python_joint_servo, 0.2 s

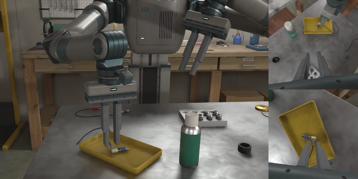R joints 71 24 -63 67 -114 99 19, 750 -215 31, 1 0 -100, 29 -96 1, 17. L joints 81 26 -65 100 -99 86 35, 653 12 205, 20 -39 -90, -61 -77 20, 23. Torso joints 712. Camera 1434 -209 379, -96 8 -29, 8 100 1
right.servo_j([1.241, 0.421, -1.101, 1.164, -1.994, 1.732, 0.339])
right.gripper.move(0.017)
left.servo_j([1.416, 0.454, -1.142, 1.754, -1.727, 1.497, 0.615])
left.gripper.move(0.023)
torso.move(0.712)

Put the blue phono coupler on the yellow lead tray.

right.servo_j([1.270, 0.479, -1.077, 1.322, -1.990, 1.764, 0.421])
left.servo_j([1.416, 0.454, -1.142, 1.755, -1.727, 1.497, 0.616])
